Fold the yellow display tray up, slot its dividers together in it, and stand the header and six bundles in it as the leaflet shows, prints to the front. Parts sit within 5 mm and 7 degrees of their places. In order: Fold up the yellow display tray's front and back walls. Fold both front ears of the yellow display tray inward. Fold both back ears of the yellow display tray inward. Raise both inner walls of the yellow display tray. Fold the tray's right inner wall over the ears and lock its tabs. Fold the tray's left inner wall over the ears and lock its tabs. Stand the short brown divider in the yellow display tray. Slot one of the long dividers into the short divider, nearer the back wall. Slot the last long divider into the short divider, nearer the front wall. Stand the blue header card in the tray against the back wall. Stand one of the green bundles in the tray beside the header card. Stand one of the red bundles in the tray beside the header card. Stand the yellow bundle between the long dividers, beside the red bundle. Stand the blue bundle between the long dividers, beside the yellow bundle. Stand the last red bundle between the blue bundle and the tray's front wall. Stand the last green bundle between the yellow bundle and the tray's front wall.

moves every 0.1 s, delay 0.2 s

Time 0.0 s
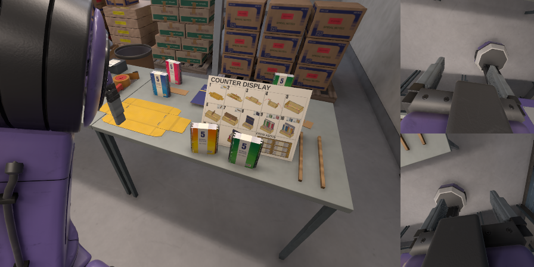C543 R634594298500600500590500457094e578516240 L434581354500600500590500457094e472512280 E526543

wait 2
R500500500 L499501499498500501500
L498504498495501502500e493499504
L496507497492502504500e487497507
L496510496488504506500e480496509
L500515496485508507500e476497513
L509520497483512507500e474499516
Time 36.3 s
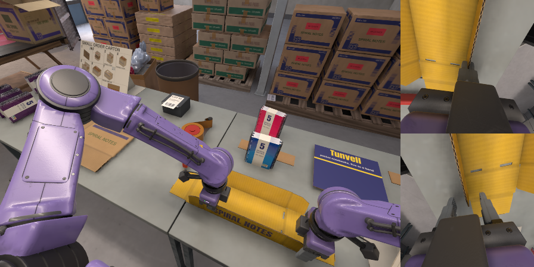C543 R571649294500600500542500591052e615547240 L509649323500600500459500409002e439548326 E526543

hold
hold
R499500498500500500512 L489502504500500500540
R498500495 L479503508500500500540
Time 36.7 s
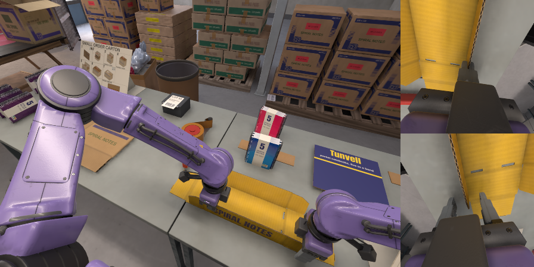C542 R571651294500600500542500591052e615548241 L509649323500600500459500409002e439548326 E526543

L468504512500500500540
L464503513500500500524e462508494
R499500499 L464503513
L467503512
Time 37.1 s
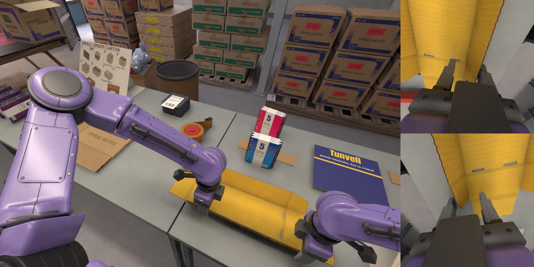C543 R571651293500600500542500591052e615547240 L504650325500600500459500409050e434548326 E526543

L478502509
hold
L496500501
hold
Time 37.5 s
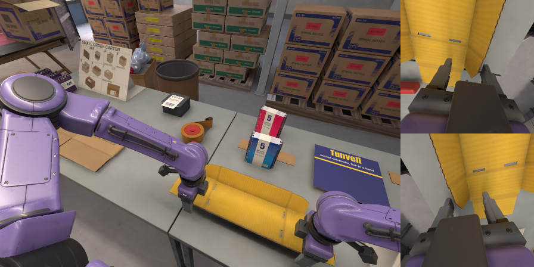C543 R571650293500600500542500591064e615547240 L493650329501600500459501409065e422551323 E526543

hold
hold
R500499503500500500460 L501500502499500500460
R501499505500500500460 L502500505499500500460
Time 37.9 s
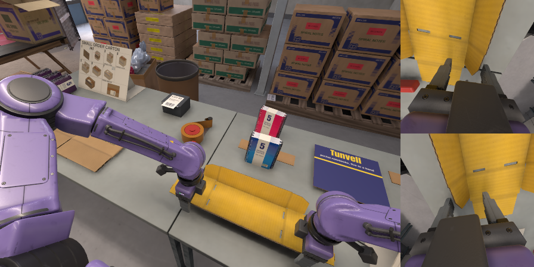C543 R571650293500600500542500591064e615547240 L492650329500600500459500409065e421551323 E526543

R502499505500500500460 L502500505499500500460
R501499504500500500484
L500500500
R500498501500498500500 L499500500500502501500
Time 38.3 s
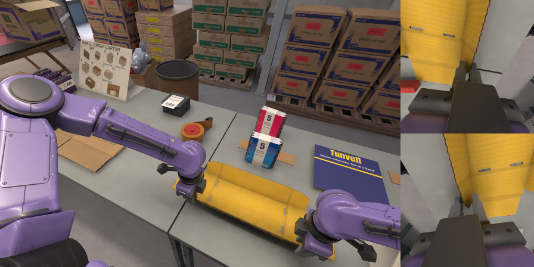C543 R571650294500600500542500591022e615547241 L493650330500600500459500409008e421551323 E526543

R501499504500490500500 L501500503500510501500
R502499508500479500500 L504500507500521500500
R503500514500462500500 L509501511500538500500e504511506
R502501520500448500500 L515501514500553500500e507515509
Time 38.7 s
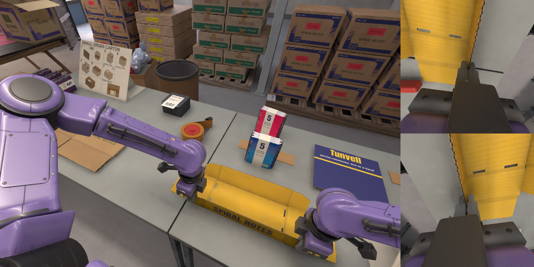C543 R571650295500600500539500592007e615547241 L493650331500600500456500410005e422551323 E526543

R498501525500437500500e504524511 L520501514500564500500e512517511
R493501527500431500500e501525515 L524502512499570500500e516517511
R488501525500428500500e498524516 L527502507499572500500e519516511
R483500523500427500500e496522517 L528502502500573500500e520516510
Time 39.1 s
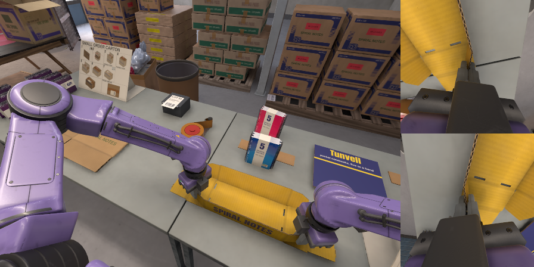C542 R572650300500600500489500599007e616553243 L496650335499600500417499444005e424555326 E526543

R479500519500427500500e495521517 L528503495500573499500e519515509
R476500515500428500500e494520516 L526503490500572499500e518515508
R475500509500431501500e494518514 L523503486500569499500e515513506
R476500504500436501500e495516511 L518503483500565500500e512514505
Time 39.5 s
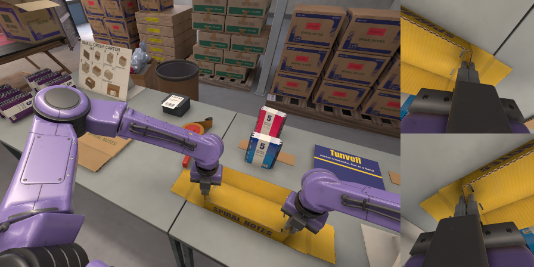C543 R567650308500600500419500559007e615560249 L505650337499600500403499523005e430560329 E526543

R478500500501443501500e497512507 L514503483500557500500
R482500498501452500500e498510505 L510503484499548500500
R487500498501467500500e499507503 L506503488499534499500
R493500498500481500500 L503503492499520499500
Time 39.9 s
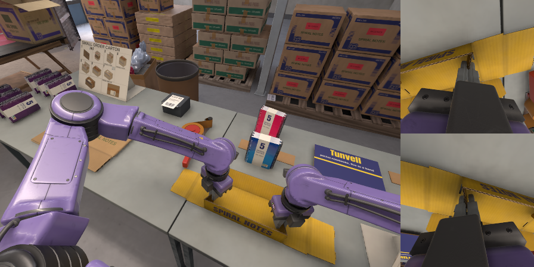C542 R559650310500600500401500487007e613565253 L512649332499600501445499583005e434563331 E526543

R497500499500491500500 L501503496500509499500
R499500500500499500500 L500503499500501500500
R504500502500513500500 L498503504500487500500
R510499503500528501500 L495503509500472500500
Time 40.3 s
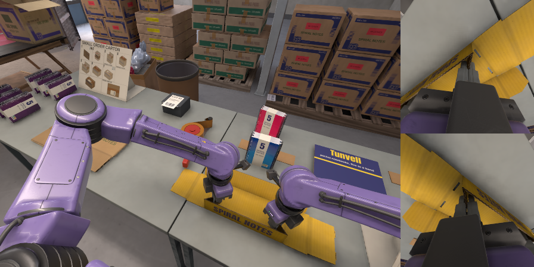C542 R556650309500600500409500459007e613567254 L514650329500600500472500596005e435565331 E526543

R516499503500543501500e503491494 L491502514500457500500
R520499502500552500500e505489491 L488503517500448500500
R521500499500554500500e505490491 L485503515500445500500
R519500497500550500500e504489491 L484503513500449500500
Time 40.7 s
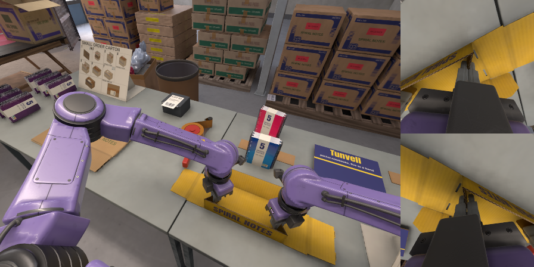C542 R559650310500600500402500481007e613565253 L513650331499600501451499587005e435563331 E526543

R513500497500534500500 L488503508500464500500
R507499499499518500500
R502499500
hold
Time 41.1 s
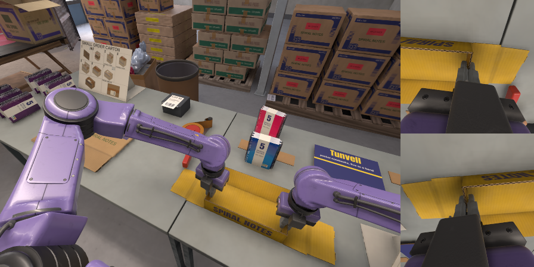C542 R565650309500600501407499537007e615562250 L508650336499600500412500547005e432561330 E526543

hold
R500489500500501500540 L499491500500499500540
R500477500500502500540 L498480500500498500540
R501468499500503500540 L499469500501497499540e491489495
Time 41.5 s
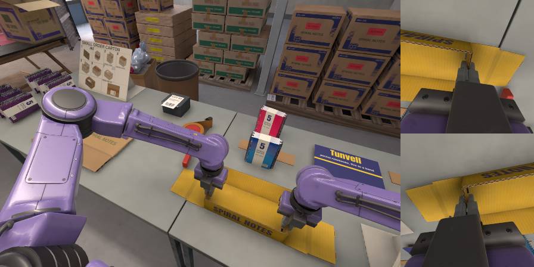C542 R565650309500600500409500542007e615562250 L508650336499600500409499542005e432560329 E526543

R501467497500505500529 L498467499501494500533
R502476493500517500500e502484489 L494475497500482500500
R503487488500532500500e501484489 L489486495500468500500
R504496483500545500500e502484487 L484495492500455500500
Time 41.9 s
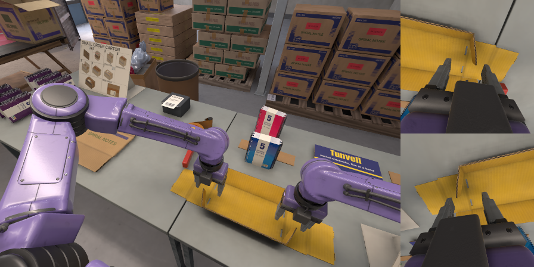C543 R566642309500600500411500545076e615557248 L507642336500600500408500539077e429557328 E526543

R505498480500552500500e501483486 L481499491500448500500
R505499479500555500500e500481486 L480500490500445500500
R505499478499556500500e498480486 L480500490500444500500
R505500478499556500500e497479486 L480499490500443500500
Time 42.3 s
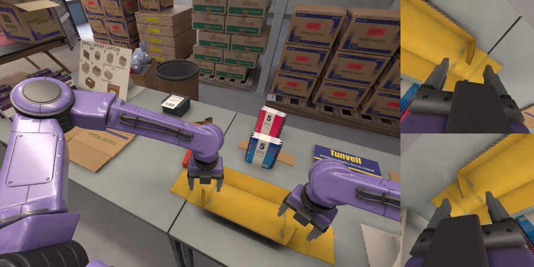C543 R567638304500600501438499578076e615551243 L503638334500600500400500497076e425553325 E526543

R505500478499556500500e496479486 L480499490499444501500
R504499479500554500500e495480487 L481499490499446501500
R504499481500549500500e495482488 L483499491499451500500
R503499487499534500500 L489500494500466500500
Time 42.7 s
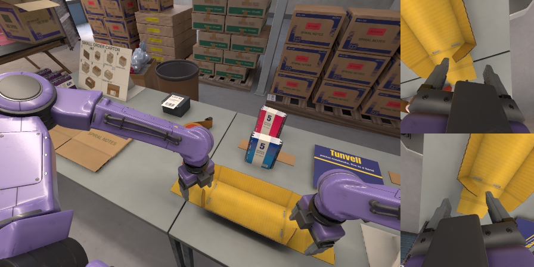C543 R569638297500600501497499600076e615545238 L496638331500600500422500437076e420548321 E526543

R502500493499518500500 L494500497500482500500
L498500499
hold
hold
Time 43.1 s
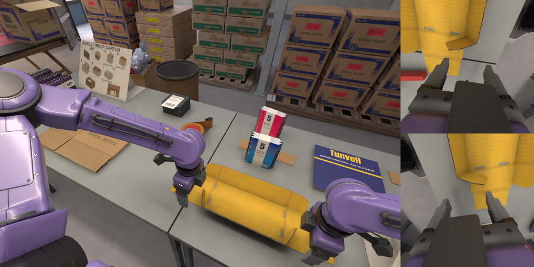C542 R570638292500600500541500591076e614540235 L492638329501600500457500410076e417546319 E526543

hold
R500514500 L500514501
R501528502 L501528502
R499539503500501500500 L504539502500500501500
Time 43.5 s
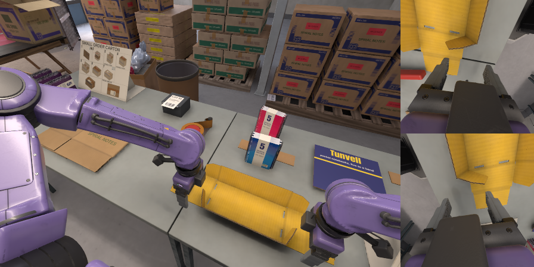C543 R570638292500600500542500591076e613540235 L492638328500600499458500409076e417545318 E526543

R496539506e498518523 L508538501
R488528508 L515528496
R480515510 L521515491
R475505513 L526505488
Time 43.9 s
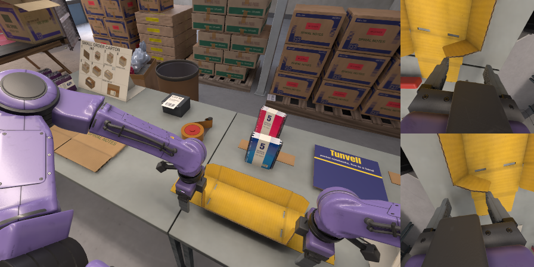C543 R570648293500600500542500591076e613544241 L493648329499600499458499409076e423548322 E526543

R473502513 L527502487e528499506
R472501514 L528501487e529499505
R474501513 L527501488e526502505
R481500510 L519500492e519500503
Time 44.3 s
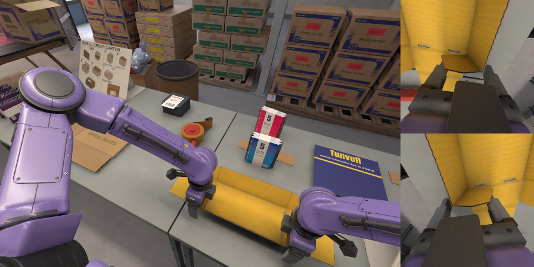C542 R563652297501600500542500591076e608546249 L500652326499600500458499409076e433548325 E526543

L510500495e509500501
hold
hold
hold
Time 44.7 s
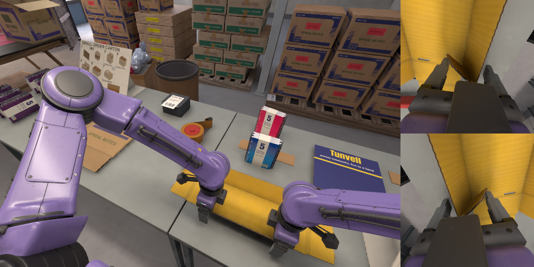C543 R556653300501600500542500591076e603546254 L507653323499600500458499409076e440548326 E526543

hold
R502499503500500501460 L502500504500501500460
R503499506500500500460 L503499507500501500460
R503499507500500500460 L503499507500500500460
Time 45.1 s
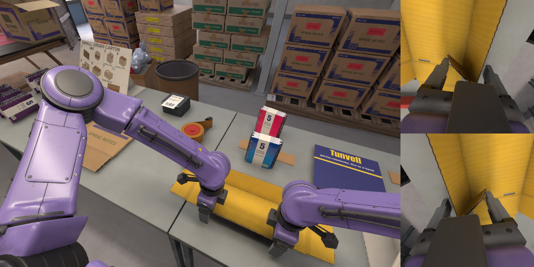C543 R555652300500600500542500591076e603546254 L507652323499600500458499409076e440548326 E526543

R502499505500500500462 L502499505500500500490
L501499503500500500490
L501499501500500500476
hold
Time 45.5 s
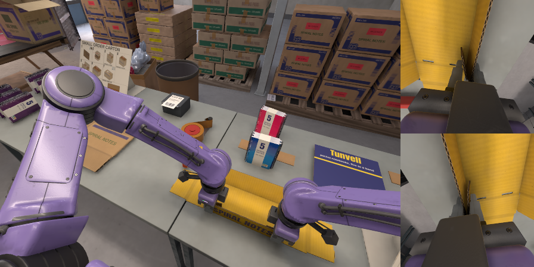C543 R556652302500600500542500591012e603546255 L508652324499600500458499409024e440548327 E526543

hold
hold
hold
hold
hold
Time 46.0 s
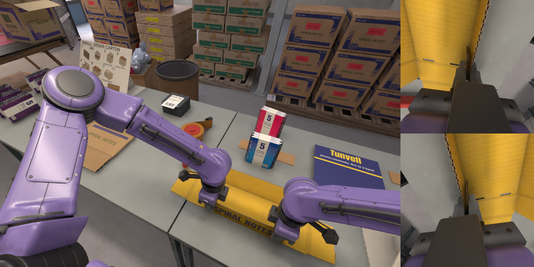C543 R557652302500600500543500590011e603546255 L508652325499600500458500409011e440548327 E526543

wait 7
R511497494500499500540 L488497504500501500540
R523493489500499500540 L477493510500501500540
R533487484500499500540e525495469 L467487515500501500540e459499493
R534480485500499500520 L467480516500500500515e457499490
R530469494 L476468519
R526461507500500500500 L488461524
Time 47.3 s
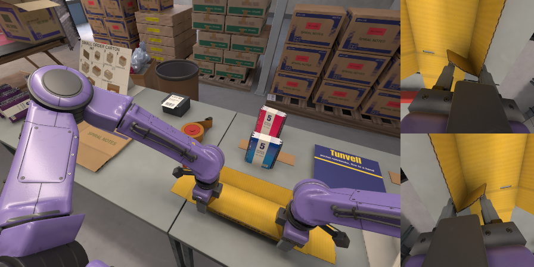C543 R562650300500600500543500591053e607545249 L503650327500600500458500409055e433548325 E526543

R526467525 L503467536
R528481542e499506507 L515481548e514501505
R530494553e495515521 L522494557e526508512
R531500557e493519527 L525500560e531512514
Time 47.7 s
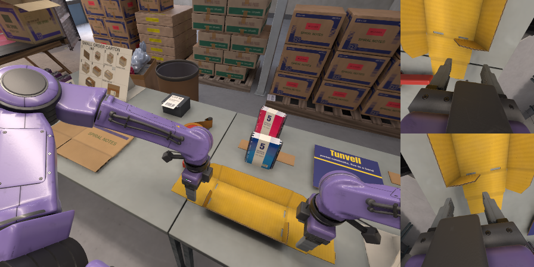C542 R572639301500600501542499591064e613542240 L497639335500600500458500409064e424546322 E526543

R529500554e491518526 L523500556e531513513
R525501546e491518525 L520501548
R516511530 L513511532
R509524515 L507525516
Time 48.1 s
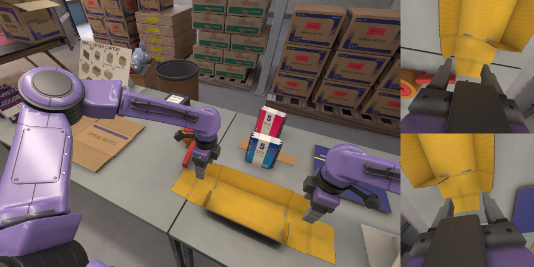C543 R581638318500600499542501591064e610547247 L504638354499600499458499409064e433549325 E526543

R503535504 L502535505
R500537499 L499537500
R500527498 L499526499
R500514499 L499514499
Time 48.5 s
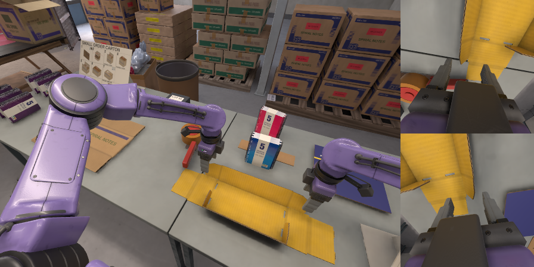C543 R586644326500600500542500591064e608553253 L508644362499600500458499409064e440554329 E526543

hold
hold
hold
hold
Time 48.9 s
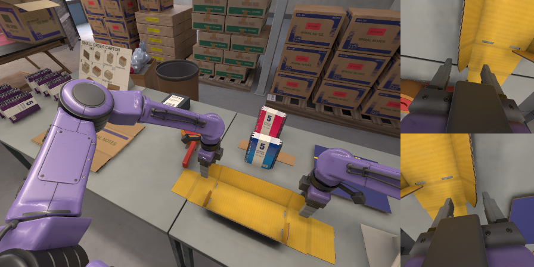C543 R586651325500600500542500591064e608556255 L507651362499600500458500409064e441556330 E526543

R499500497500500500460 L499500497500500499460
R499500494500500500460 L499500494500500499460
R499499494500500500460 L498499494500500499461
R499498496500500500484
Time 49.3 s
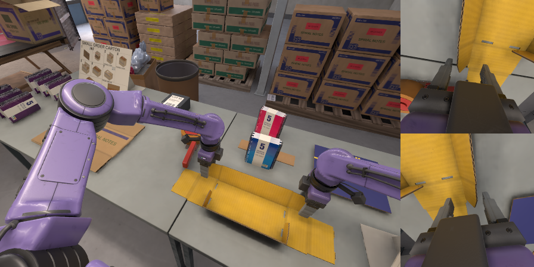C543 R586651325500600500542500591052e608556255 L507651362500600500458500409047e441556329 E526543

L500499499
R500499500500502500500 L501500501500500500497
R498500497500510500500e500498499
R496500493500521500500 L500500500500500500505
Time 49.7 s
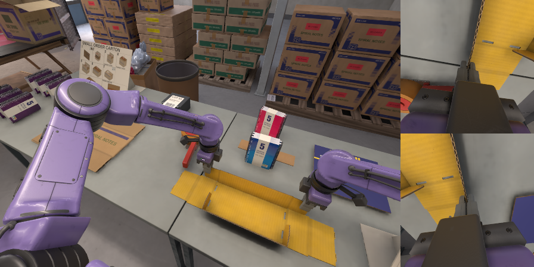C542 R585650324500600500542500591006e609555254 L507650360500600500458500409006e440556330 E526543

R490501489500538500500 L500500500
R485501486500552500500e487479502
R479501485499563500500e481475505
R475501487499569501497e474474508
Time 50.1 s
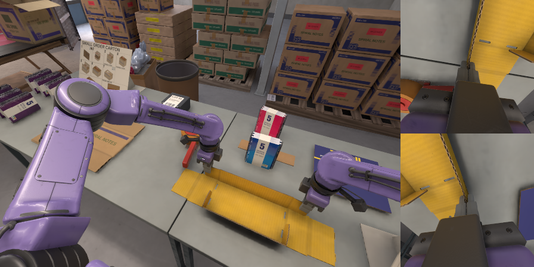C543 R584650322500600501560500580006e608553253 L507650360500600500458500409005e439555329 E526543

R474501493499572500500e467474512
R474502498500573500505e461476515 L500501500500499500500
R474502504500573500505e457480518 L499500497500491500500
R474502509500572501500e456484518 L498501493500479500500
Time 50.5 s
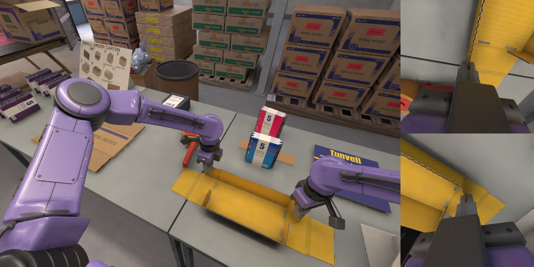C542 R577650318500600500598500518002e601544256 L507650360500600500458500409005e440555330 E526543

R477501514500569501500e457490518 L497501485500462500500e502487496
R481501517500564500500e461495516 L498502480500448500500e506481494
R487501517500557500500e467499514 L502502476500437500500e512477492
R491500516500548500500e473501511 L506502474500431500500e521473489
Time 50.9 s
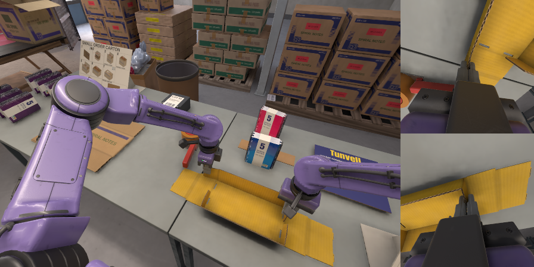C542 R569650320500600500580500440007e586538261 L506650358500600500477500403005e440553329 E526543

R495500512500533501500e482501507 L511502475499428500500e529473488
R498500507500520501500e490501504 L517502477499427500500e537474486
R499500504 L521502481499427500500e543477485
R500500501500501500500 L524502485499427501500e546481483
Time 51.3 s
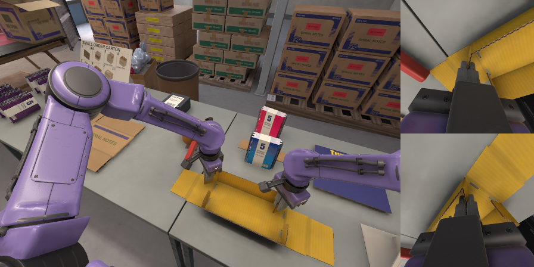C542 R565650325501600500533499406007e577538265 L508650350501600501549500413006e445545325 E526543

R502500496500487500500 L525502491500431500500e545486483
R504500491500472500500 L524502496500435500500e541491484
R508500487501457500500 L522502500500443500500
R511500484500448500500 L518502503500452500500
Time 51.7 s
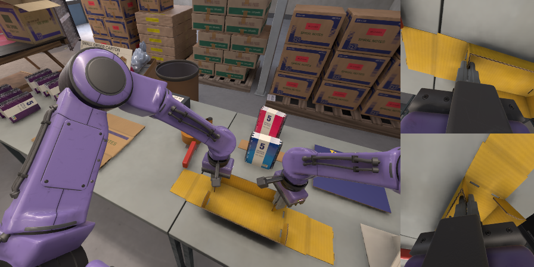C542 R564650325500600499529499404007e576538266 L515650345500600500597500478005e459537320 E526543

R514500485500446500500 L514502503500467499500
R514500487500450500500e533506487 L508501502500480499500
R511500492500465500500 L504501501
L501502500500499500500
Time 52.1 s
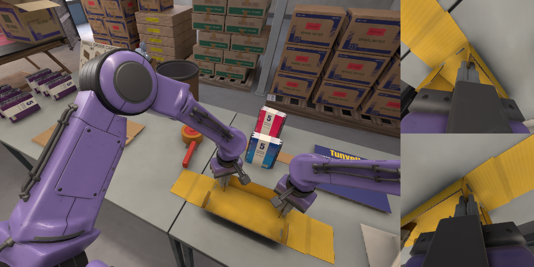C542 R568650320500600500574500432007e584537262 L521650345499600500594500535005e469536316 E526543

L496502499500513500500
L490502497500528500500
L484502497499543500500e473504513
L480502499499553500500e466507516
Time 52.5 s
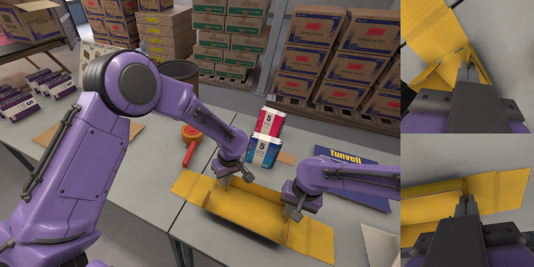C542 R570650318500600500591500458007e590539260 L521650345500600501592500539005e470536315 E526543

L479502502499555500500e463510517
L480502504500551500500e467510514
L487502504500536500500e477509510
L493502502
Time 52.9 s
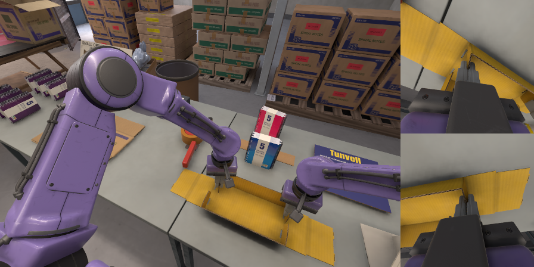C542 R571650318500600500591500458007e590539260 L516650345500600500599500488005e461537319 E526543

hold
hold
hold
R500488500500499500540 L499490500499502501540
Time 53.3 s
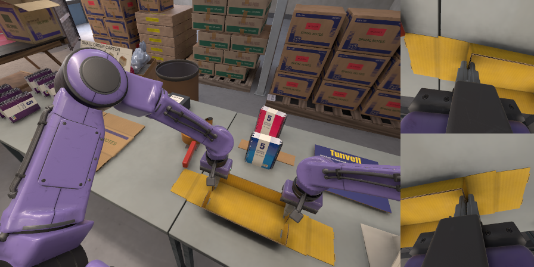C542 R571650318500600500591500458007e590539260 L513650345501600501591500459005e455538321 E526543

R500477500500498500540 L499479501499503501540
R501467500500497500540 L499468501500503500540
R502467499500494500529 L499467501500506500538
R506476501500482500500 L498475506500518500500e483498500
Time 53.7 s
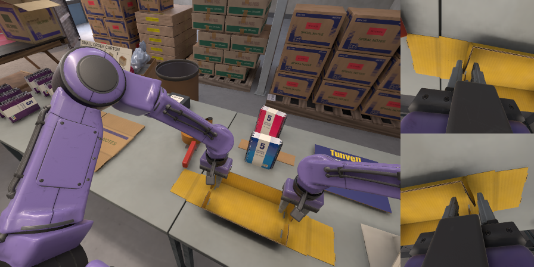C543 R570647318500600500591500458047e590537258 L512647345500600500590500457038e454537320 E526543

R511487505500468500500 L498487512500532500500e481510508
R516496509499455500500 L496496518500545500500e480520514
R519500510499449500500 L496500521500552500500e481523515
R520500510500445500500 L495500521500555500500e482525514
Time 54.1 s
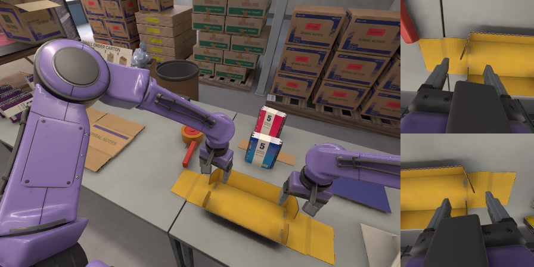C542 R572638319500600501597500475076e594535254 L512638347500600500582500442076e449536320 E526543

R520499509501444500500 L495499521500556500500e484525513
R520499510501444500500 L495499521500556500500e485524511
R520499510500444499500 L495499522500556500500e488523510
R519500510500446499500 L495500521500554500500e490522509
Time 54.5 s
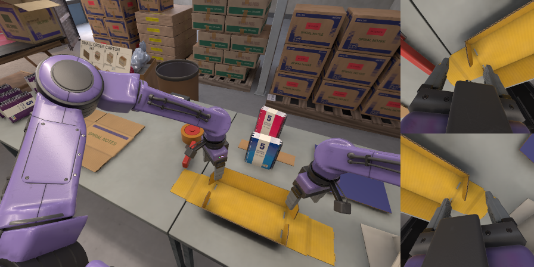C543 R578638322499600500594501535076e602542253 L510638354500600500534500406076e442543324 E526543

R518500509500451499500 L496500519500549500500e492519507
R513500506500466500500 L497500513501534500500e495512504
Le498507502
hold
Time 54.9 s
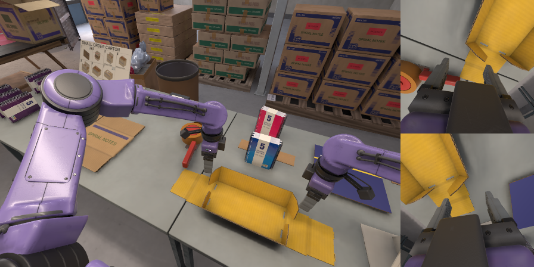C543 R584638325500600500556500583076e608550252 L508638361500600499473500404076e438551327 E526543

hold
L500500500500500500500
L500500500
hold
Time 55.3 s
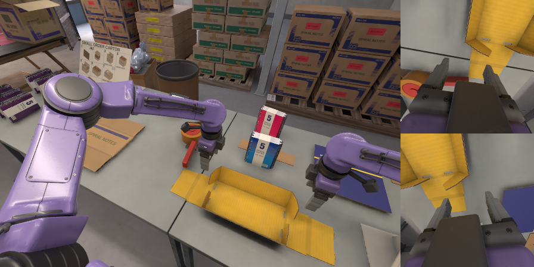C543 R586638326500600500542500591076e609552252 L508638362500600500458500409076e438553328 E526543

R500507499 L499507499
R499521498501500500500 L498521499
R497533498 L499533497
R494540499 L502540496
R489534502 L509533493
